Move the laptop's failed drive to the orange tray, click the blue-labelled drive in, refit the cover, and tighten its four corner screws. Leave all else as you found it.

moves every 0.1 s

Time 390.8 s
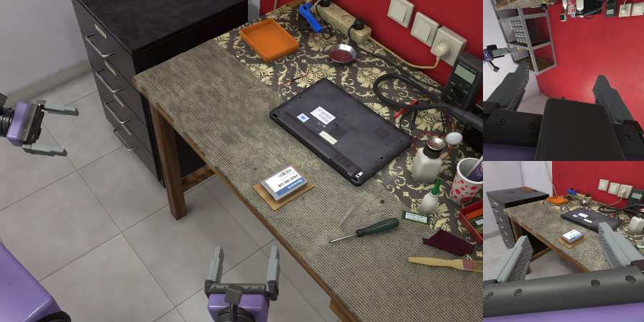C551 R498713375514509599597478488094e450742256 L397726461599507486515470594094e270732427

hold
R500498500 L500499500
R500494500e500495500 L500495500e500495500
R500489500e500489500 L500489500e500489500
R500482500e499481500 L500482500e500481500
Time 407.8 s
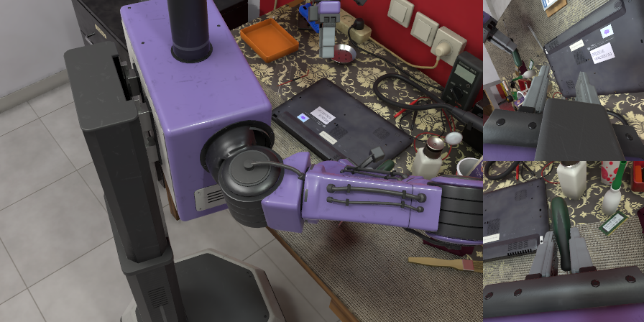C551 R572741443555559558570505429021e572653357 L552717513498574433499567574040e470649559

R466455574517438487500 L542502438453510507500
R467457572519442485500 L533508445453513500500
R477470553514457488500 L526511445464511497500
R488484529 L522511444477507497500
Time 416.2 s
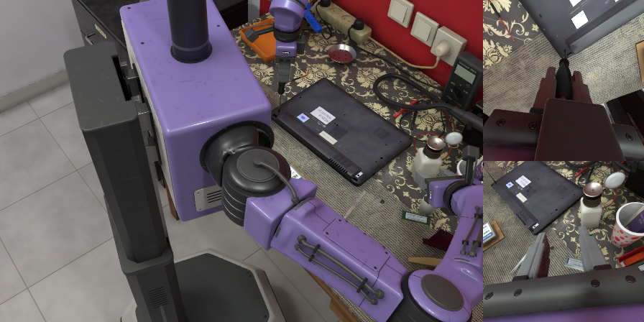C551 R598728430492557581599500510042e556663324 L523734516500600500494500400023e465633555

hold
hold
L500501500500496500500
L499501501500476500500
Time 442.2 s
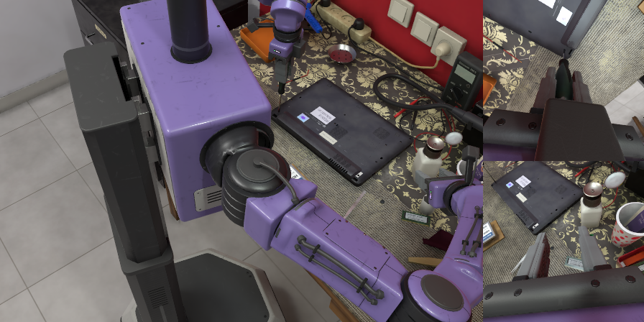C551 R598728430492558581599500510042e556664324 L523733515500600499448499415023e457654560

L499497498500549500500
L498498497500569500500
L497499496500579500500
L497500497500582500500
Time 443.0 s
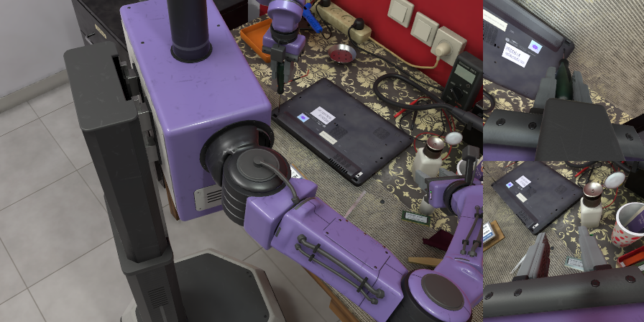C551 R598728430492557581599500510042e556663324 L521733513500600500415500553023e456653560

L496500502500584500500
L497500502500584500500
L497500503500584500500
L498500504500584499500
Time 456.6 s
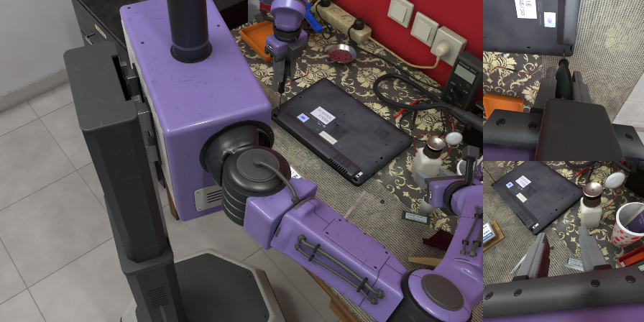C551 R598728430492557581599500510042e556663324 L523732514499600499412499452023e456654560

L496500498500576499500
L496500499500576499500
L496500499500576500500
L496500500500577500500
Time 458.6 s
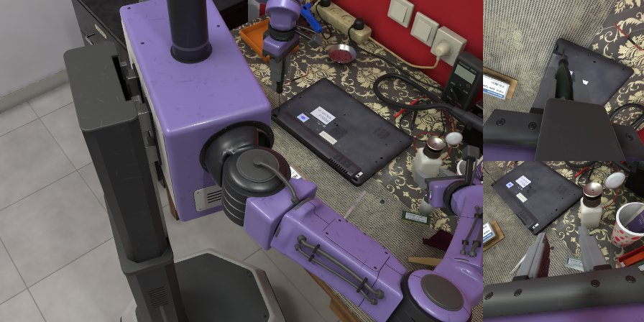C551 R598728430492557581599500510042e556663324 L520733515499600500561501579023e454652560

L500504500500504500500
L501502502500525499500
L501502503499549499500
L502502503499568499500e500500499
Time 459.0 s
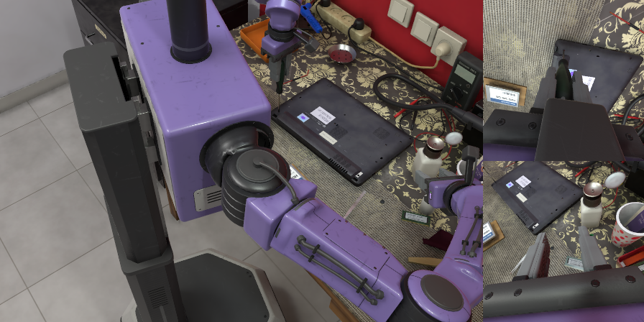C551 R598728430492557581599500510042e556663324 L520733516500600500580500559023e454651560

L503502503500578500500
L504502502500582500500
L504502501500575500500
L502502501500535500500
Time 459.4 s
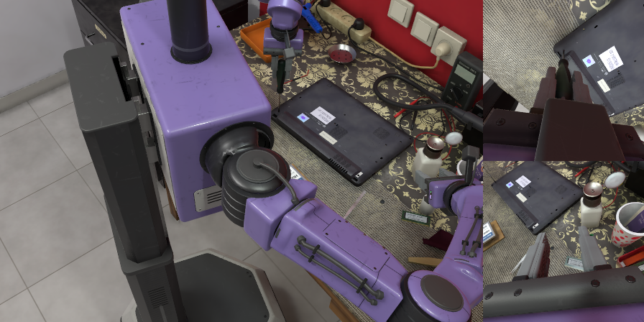C551 R598728430492557581599500510042e556664324 L522733516500600500598500482023e455650559

L499502500500489500500
L497502500500451500500
L496502499500431500500
L496502498500424500500
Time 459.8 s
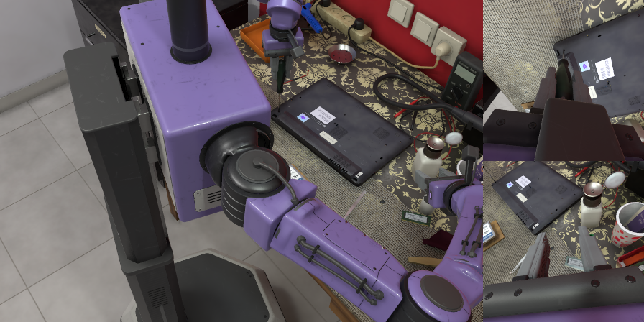C551 R598728430492557581599500510042e556664324 L521733516500600500597500525023e455650559

L497502498500421500500
L498502497500420500500
L499502497500420500500
L500502496500420500500
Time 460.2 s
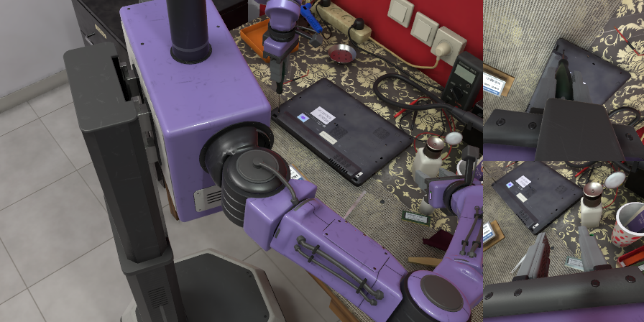C551 R598728430492557581599500510042e556664324 L520733515500600500546500589023e454652560

L500502496500420500500
L501502496500420500500
L502502497500420500500
L503502498500420500500
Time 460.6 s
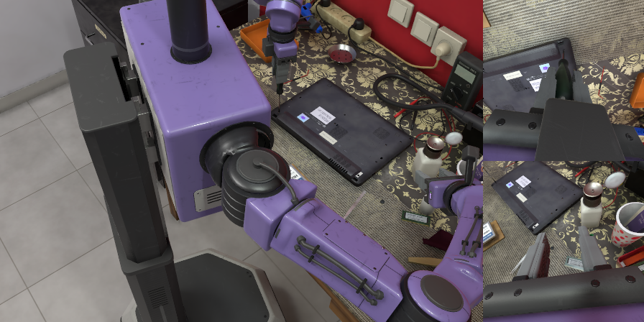C551 R598728430492557581599500510042e556664324 L520733514500600499464500593023e455653560

L504502498500420500500
L504502499500420500500
L504502500501420500500
L504503501501420500500
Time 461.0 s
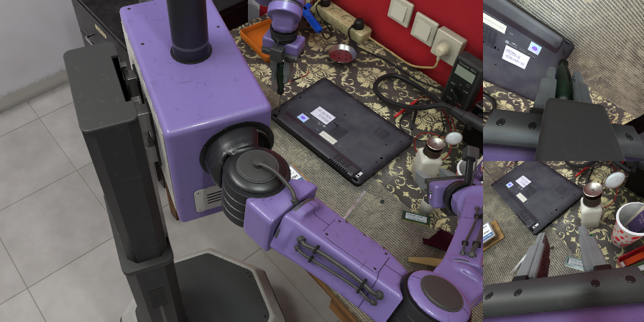C551 R598728430492557581599500510042e556664324 L522733513500600499407500536023e456653560

L504503502501419500500
L504503502500419501500
L504503503500420501500
L503503504500420501500
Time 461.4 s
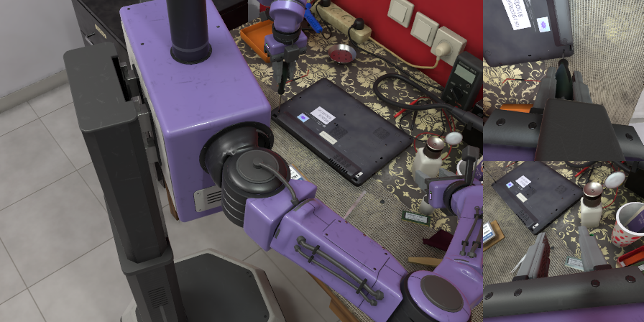C551 R598728430492557581599500510042e556664324 L523733514500600499411499454023e457654560

L502503504501424501500
L501502504501443500500
L500502503501466500500
hold
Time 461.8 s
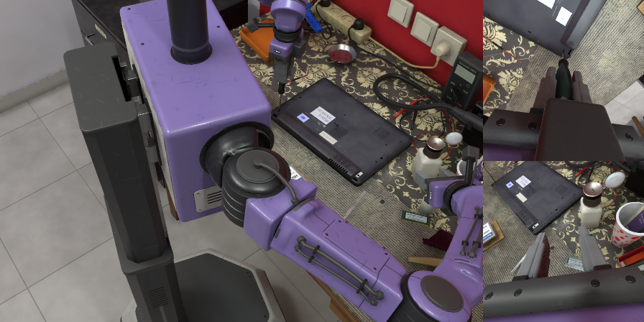C551 R598728430492557581599500510042e556664324 L523733514500600499451499413023e456655560

L500502502500494500500
hold
hold
L500501501
L500500501
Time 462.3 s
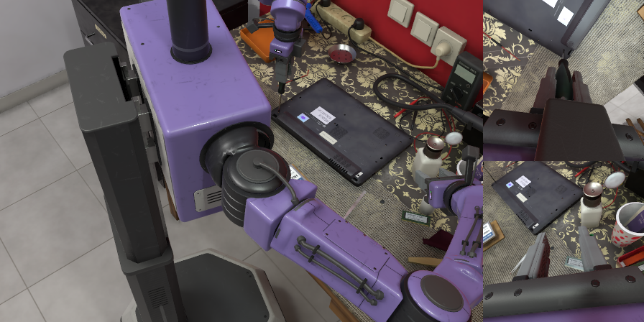C551 R598728430492557581599500510042e556664324 L523733515500600499454499411023e456655560

L499499502
L498499503
L496499504
L496498504500504500500
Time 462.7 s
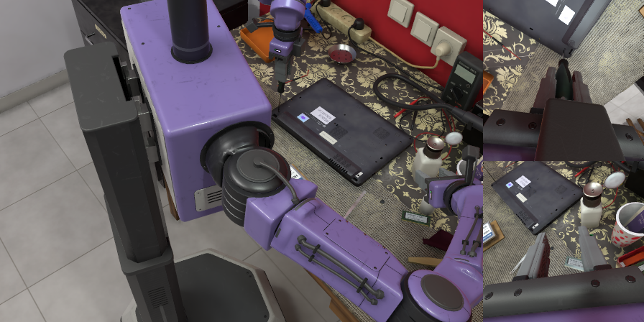C551 R598728430492558581599500510042e556664324 L523733515500600499454499411023e455655560

L496492502500523500500
L497485500500545500500
L500481500500563500500
L503481502500571500500
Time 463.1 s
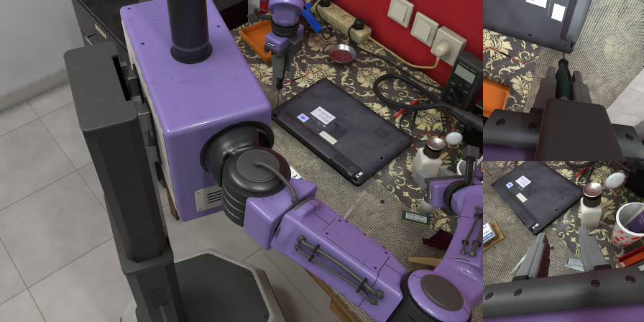C551 R598728430492558581599500510042e556664324 L522730516500600499432499426023e453655560

L507485506500575500500e500497501
L510490510500576499500
L512495513500577499500
L514498515500576499500
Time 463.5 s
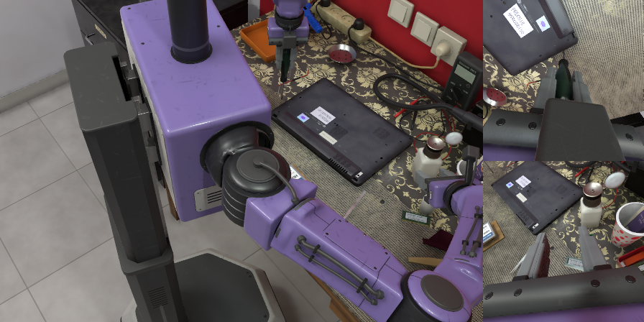C551 R598728430492557581599500510042e556664324 L524726518499600499400499506023e453654560

L514499516500576499500
L514500517500576499500
L515500518500577499500
L515500519500577499500
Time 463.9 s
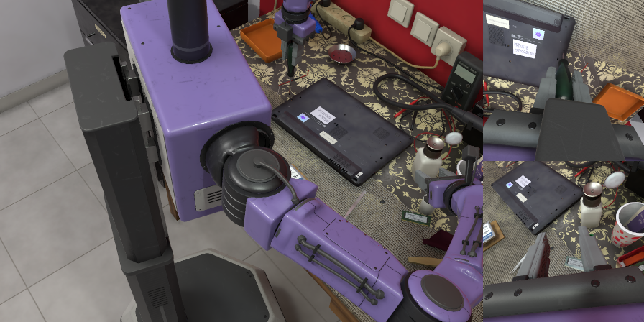C551 R598728430492558581599500510042e556664324 L529726523499600499436500577023e455652560

L516500520500577499500
L516500520500577499500
L517500520500577499500
L518500521500577499500
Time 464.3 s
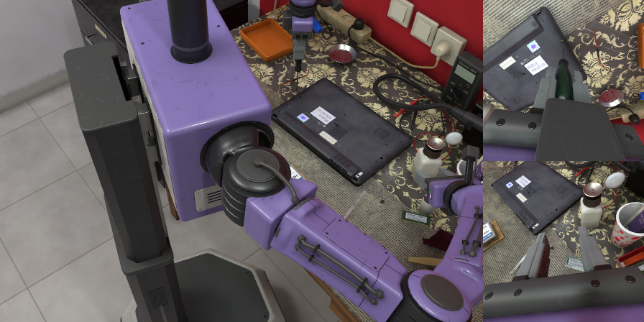C551 R598728430492558581599500510042e556664324 L534726529500600499512501599023e458650560

L519500521500577499500
L520500521500577499500e514494499
L521500520500576499500
L522500519500576499500
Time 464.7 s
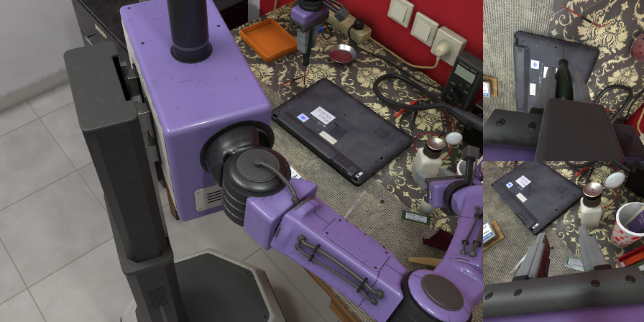C551 R598728430492558581599500510042e556663324 L540726536500600499581501559023e463647559

L522500518500577499500
L523500518501577499500
L523500517501577499500
L523501516501577499500
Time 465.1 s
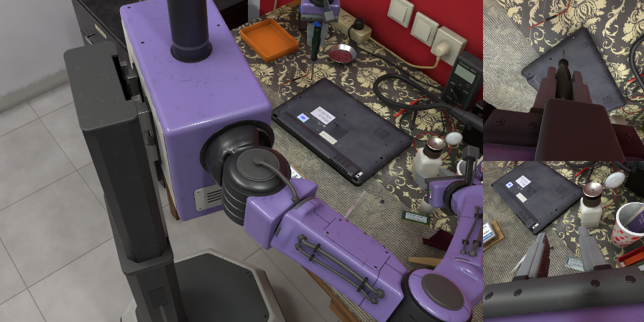C551 R598728430492558581599500510042e556663324 L547726542500600499598500482023e469644558

L522503514500577500500
L519505512500573500500
L514505508500554500500
L507503504500532499500
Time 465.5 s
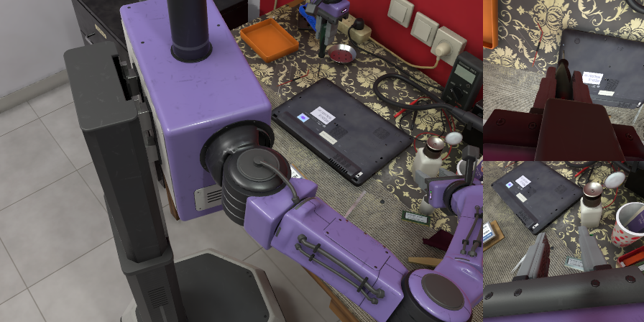C551 R598728430492558581599500510042e556663324 L553728546499600499558500419023e475642556

hold
hold
L500500500
hold
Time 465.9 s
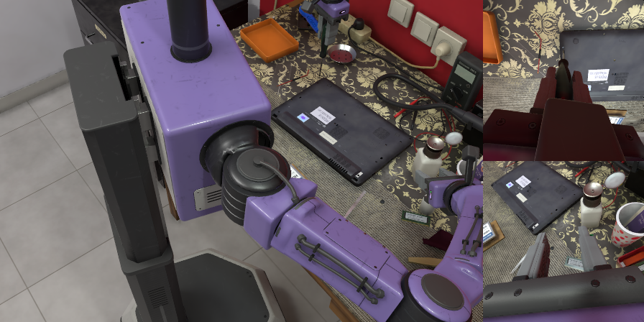C551 R598728430492558581599500510042e556663324 L553728546500600499548499412023e476642556

L500501500
L499507500500500501500
L498513500
L497516500
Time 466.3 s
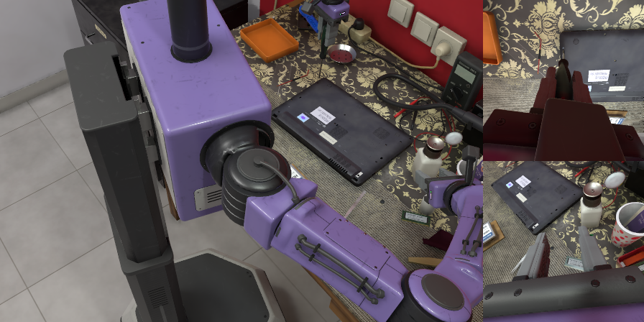C551 R598728430492558581599500510042e556663324 L553729546500600499548500412023e476643556

L498514500
L499510500
L500507500
L500506500
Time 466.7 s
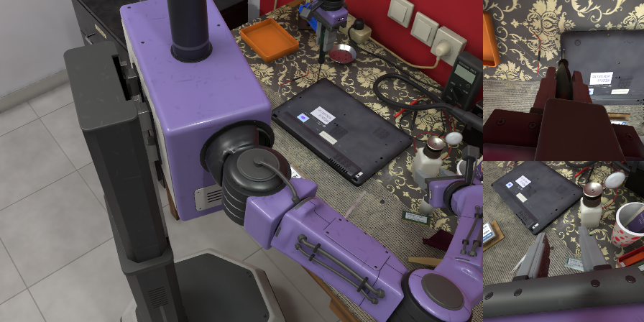C551 R598728430492558581599500510042e556663324 L553733546499600499548500412023e477644556

L500505500
hold
hold
hold
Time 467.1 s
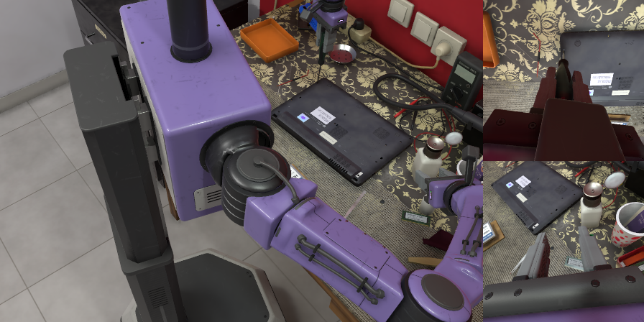C551 R598728430492557581599500510042e556663324 L553734546499600499548500412023e478644556

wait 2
L500501500500497500500
L499501501501476500500
L498502502501452500500
L497502502501432500500
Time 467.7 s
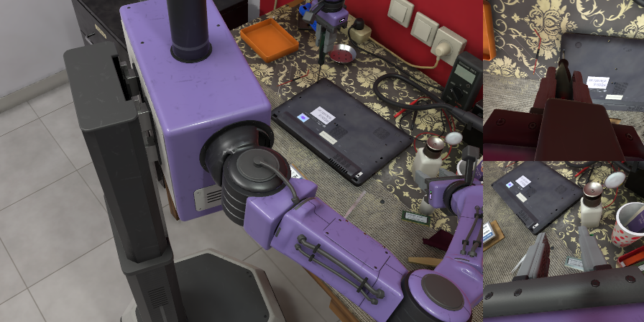C551 R598728430492557581599500510042e556663324 L553734546499600500563500423023e477644556

L496502502500423500500
L495502502500419500500e493508503
L495502501500418500500e493509503
L495502500500417500500
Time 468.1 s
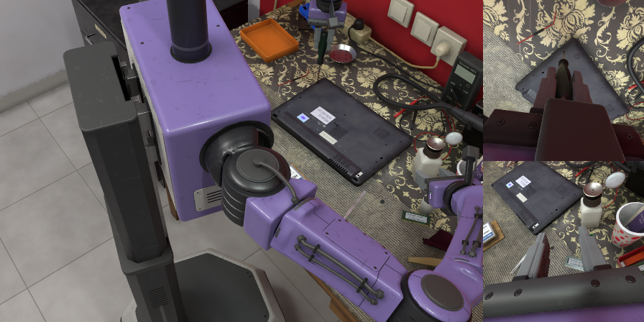C551 R598728430492557581599500510042e556663324 L552734546499600500600501494023e476646557

L496502499501417500500
L496502498501416500500
L497502497501416500500
L498502497501416500500
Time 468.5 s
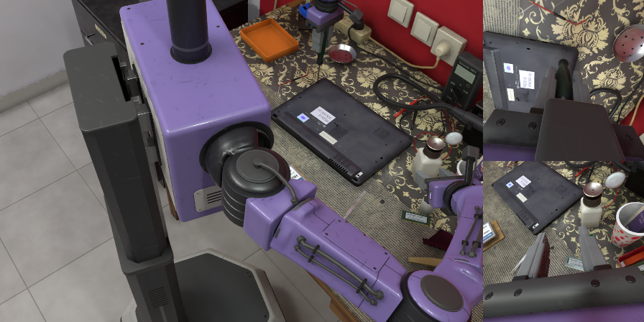C551 R598728430492557581599500510042e556664324 L550734546499600500568501573023e474648558

L499502497500417500500
L500502497500417500500
L500502497500417500500
L501502497501417500500
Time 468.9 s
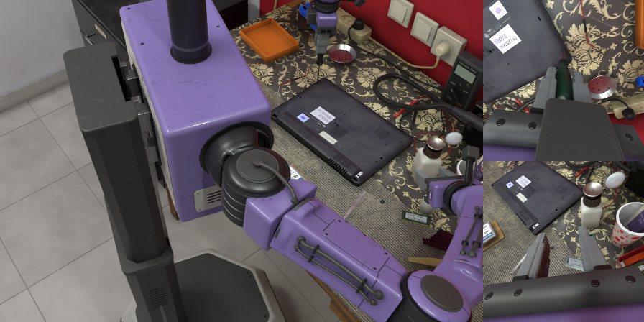C551 R598728430492557581599500510042e556664324 L550734544499600499487501599023e473649558

L502502497501417500500
L503502498501416501500
L504502498501416501500e504507500
L504502500501416501500e504507500
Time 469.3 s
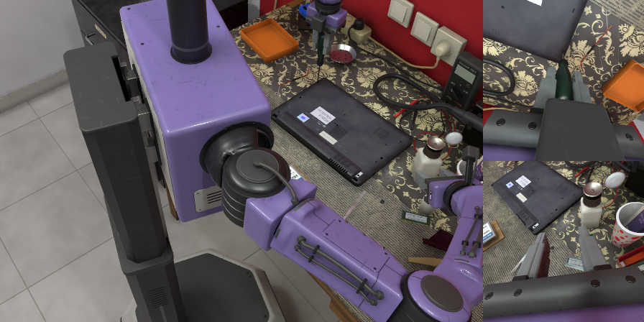C551 R598728430492557581599500510042e556664324 L551734543499600499415500553023e474650558

L504502500501417500500e503507500
L504502502501417500500e503506500
L504502502501417500500e503506500
L504503503501417500500e503506500
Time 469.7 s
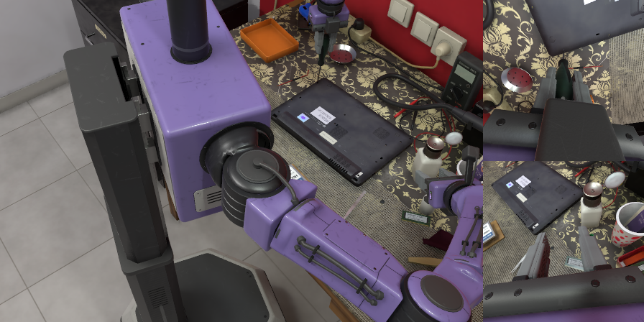C551 R598728430492557581599500510042e556664324 L552734543499600499402499480023e475652558

L503503504501417500500e502506500
L502503505501416500500e499508501
L501502506500420500500
L500502505500441500500
